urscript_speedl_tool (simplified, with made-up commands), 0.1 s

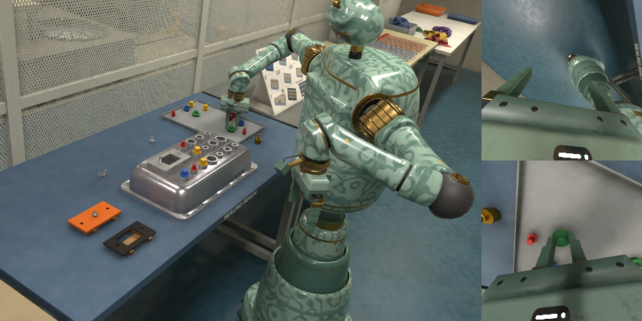R 83 812 1750, 1 100 0, -100 1 -1, 28. L 240 628 928, 0 100 0, -22 0 98, 110. Base. Camera 839, 7 48 87, 99 -15 0

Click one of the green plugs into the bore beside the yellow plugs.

right: speedl(in_tool([0.000, 0.000, 0.000, 0.00, 0.00, 0.00]), a=5)
right: rq_move(255)
left: speedl(in_tool([0.000, 0.000, 0.000, 0.00, 0.00, 0.00]), a=5)
left: rq_move(0)
set_base([0.000, 0.000, 0.00])
